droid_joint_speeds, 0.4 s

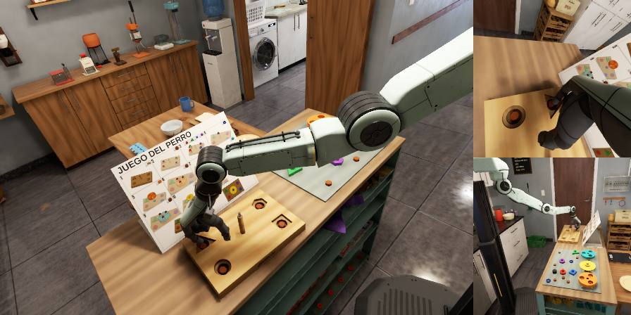R joints -25 50 34 -3 -66 10, 729 312 965, -30 -8 -95, 92 25 -31, 46, tips 19 11 148, 20 101 149, 8 52 89, -13 49 79. Torso joints 809. Base. Camera 388 665 1590, 42 -69 -59, -89 -43 -13

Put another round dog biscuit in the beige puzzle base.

[0.00, 0.06, -0.21, 0.00, 0.15, 0.01, 0.59, 0.000, 0.000, 0.000, 0.000, 0.000, 0.000, 0.000, 0.000, 0.000, 0.000, 0.000, 0.000, 0.000, 0.000, 0.000, 0.000]
